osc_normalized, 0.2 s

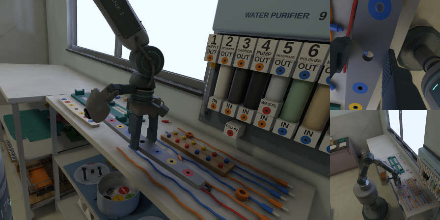R 492 -37 904, -1 0 -100, -96 -29 1, 53. Base. Camera 292 -493 1197, 50 80 -33, 87 -48 15

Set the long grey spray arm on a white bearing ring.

[-0.024, 0.239, 0.081, -0.004, -0.001, 0.006, 0.10, 0.000, 0.000, 0.000]
